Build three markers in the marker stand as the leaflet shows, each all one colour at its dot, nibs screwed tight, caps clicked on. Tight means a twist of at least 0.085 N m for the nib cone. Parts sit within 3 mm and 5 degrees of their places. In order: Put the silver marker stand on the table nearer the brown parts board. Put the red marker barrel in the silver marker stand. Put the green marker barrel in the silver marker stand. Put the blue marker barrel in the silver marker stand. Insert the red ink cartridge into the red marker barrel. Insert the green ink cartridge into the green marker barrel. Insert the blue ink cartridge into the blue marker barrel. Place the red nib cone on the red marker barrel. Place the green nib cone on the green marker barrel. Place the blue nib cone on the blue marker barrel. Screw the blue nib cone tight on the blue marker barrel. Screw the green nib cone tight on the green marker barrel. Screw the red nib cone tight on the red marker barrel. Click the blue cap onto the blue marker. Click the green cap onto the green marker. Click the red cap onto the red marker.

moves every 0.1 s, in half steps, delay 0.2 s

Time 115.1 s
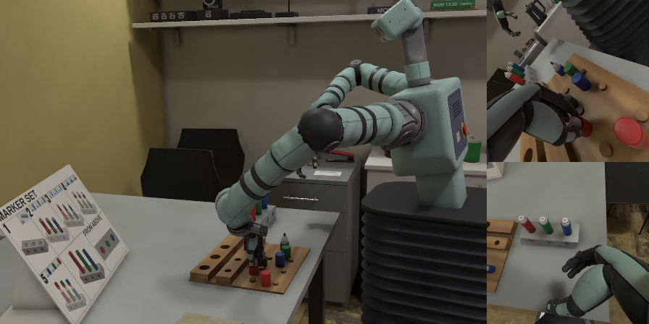C514 R549609660510564424437563545044t513511604i520568605m506567605e604538736 L503642561500600499463499407012t512473605i520449606m505447605e539549515

L502490501
L502472501
L504452502
L504430514
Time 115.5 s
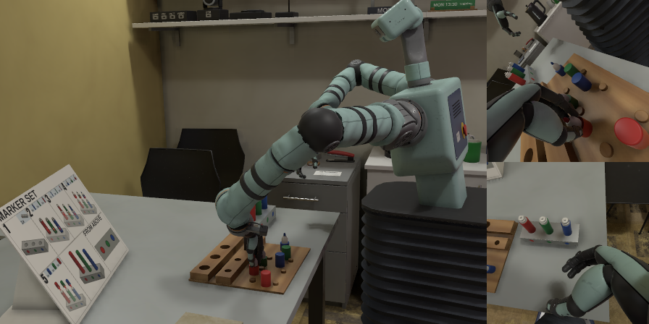C514 R549609660510564424437563545044t513511604i520568605m506567605e604539736 L503641561500600499463499407012t512473605i520449606m505448605e540548514

L503416529t501493499
L502418551501498498500t501492498i499505498
L503426574i499505499
L502440588
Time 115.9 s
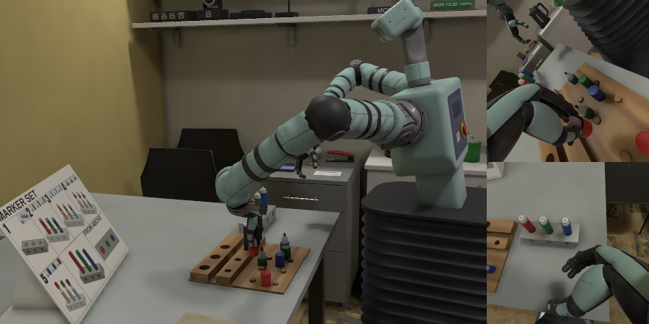C514 R550609660510564424436563545044t513511604i520568605m506567605e604538736 L503625566500600499463499407012t512473605i520449606m505448605e543540513

L500454596
L502464601502498501500
L503470602
L503476604e452522551
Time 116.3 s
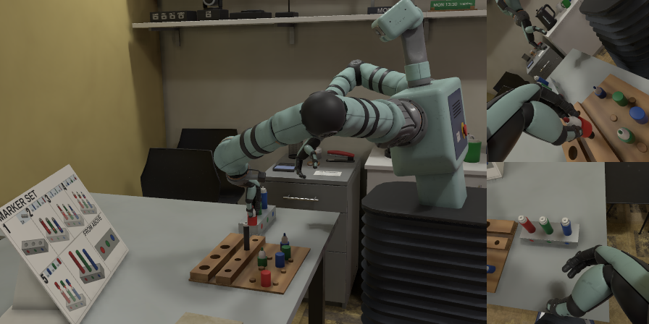C514 R549609660510564424437563545044t513511604i520568605m506567605e604539736 L503613586500600499464499407011t512472605i520449606m505448605e537543517

L502482606500498500500e444520561
L502488606
L502492606502498501500
L502496606
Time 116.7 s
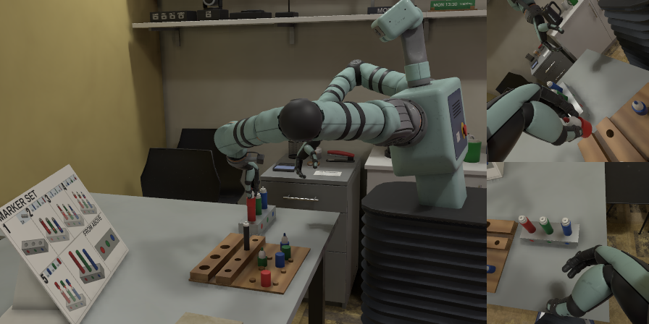C514 R550610660510564424437563545044t513511604i520568605m506567605e604539736 L503609609500600498465499406011t512472605i520449606m505448605e526547530

L503504602502498501500
L504516584
L502522563
L502514533502498501500m500504498
